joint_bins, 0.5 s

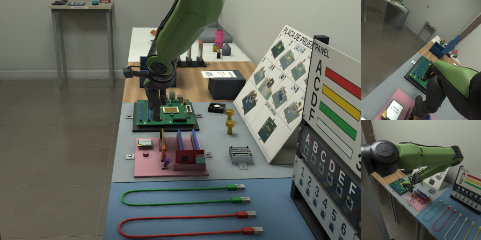R joints -54 87 122 -17 67, 329 -327 869, 5 0 -100, 91 42 4, 27, tips 16 18 107, 16 76 108, 6 43 74, -10 40 66. Torso joints 753. Base. Camera -603 -635 1273, 89 22 -39, 25 -97 2

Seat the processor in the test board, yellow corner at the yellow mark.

117 90 131 117 103 72 128 128 128 128 128 128 128 128 128 128 128 128 128 128 128 128
